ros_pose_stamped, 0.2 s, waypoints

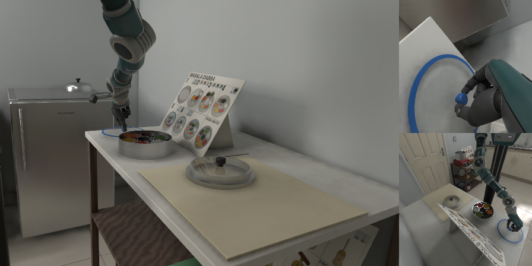R 475 267 33, 31 -9 -95, 28 96 0, 8, tips 15 31 124, 15 63 125, 6 44 71, -10 40 63, -21 39 57. Base. Camera -232 -837 340, 70 67 -24, 70 -71 6
pose: {position: {x: 0.4748, y: 0.2668, z: 0.0327}, orientation: {x: 0.138, y: 0.977, z: -0.025, w: 0.162}}
gripper: {position: 0.0080}
thumb: {thumb_x: 0.0152, thumb_y: 0.0306, thumb_z: 0.1241}
index: {index_x: 0.0152, index_y: 0.0634, index_z: 0.1249}
middle: {middle_x: 0.0064, middle_y: 0.0438, middle_z: 0.0715}
ring: {ring_x: -0.0101, ring_y: 0.0400, ring_z: 0.0631}
little: {little_x: -0.0211, little_y: 0.0391, little_z: 0.0572}
base: {forward: 0.0000, left: 0.0000, turn_left: 0.000}

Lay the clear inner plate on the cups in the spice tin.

pose: {position: {x: 0.4724, y: 0.2566, z: 0.0672}, orientation: {x: 0.129, y: 0.978, z: -0.024, w: 0.162}}
gripper: {position: 0.0000}
thumb: {thumb_x: 0.0150, thumb_y: 0.0366, thumb_z: 0.1226}
index: {index_x: 0.0165, index_y: 0.0571, index_z: 0.1231}
middle: {middle_x: 0.0064, middle_y: 0.0438, middle_z: 0.0691}
ring: {ring_x: -0.0101, ring_y: 0.0401, ring_z: 0.0608}
little: {little_x: -0.0208, little_y: 0.0390, little_z: 0.0560}
base: {forward: -0.0002, left: 0.0000, turn_left: 0.000}
